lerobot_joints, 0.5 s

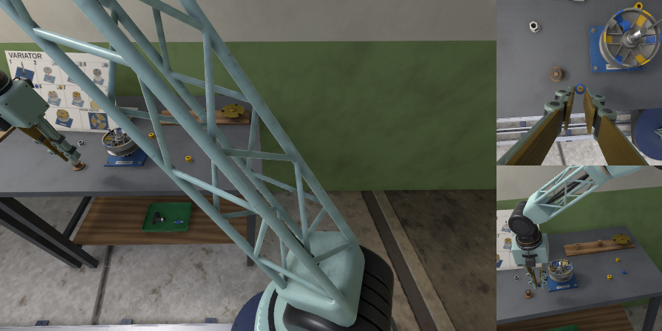R joints -27 36 93 -12 50 -99, 780 325 113, 9 -13 -99, -72 -70 3, 19. Torso joints 28. Base. Camera 44 163 607, 55 -40 -74, -59 -81 0
{"j1.pos": -27.2, "j2.pos": 35.6, "j3.pos": 93.4, "j4.pos": -12.0, "j5.pos": 50.4, "j6.pos": -99.5, "grip.pos": 11, "t1.pos": 28.0, "forward.pos": 0.0, "left.pos": 0.0, "turn_left.pos": 0.0}

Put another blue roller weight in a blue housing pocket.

{"j1.pos": -10.5, "j2.pos": 41.5, "j3.pos": 78.1, "j4.pos": 16.5, "j5.pos": 79.4, "j6.pos": -129.0, "grip.pos": 8, "t1.pos": 27.9, "forward.pos": 0.0, "left.pos": 0.1, "turn_left.pos": 0.0}
